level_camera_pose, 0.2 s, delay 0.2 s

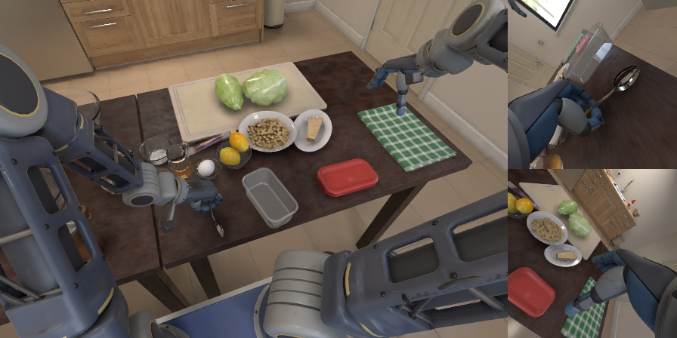R 290 380 500, 0 100 0, -34 0 94, 81, tips 13 -10 103, 18 89 104, 3 90 105, -11 90 102. L -115 644 376, 11 99 6, -89 13 -44, 0, tips 15 -31 90, 16 -44 91, 6 -37 58, -8 -35 51. Camera 1436, 0 79 62, 100 0 0
R573595375500600500466500594081t500500500i500500500m500500500r500500500 L471661344511599506411513456000t500500500i500500500m500500500r500500500

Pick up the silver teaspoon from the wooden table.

L471656344511599506411513456000t500499500i500501500m500500503r500500503
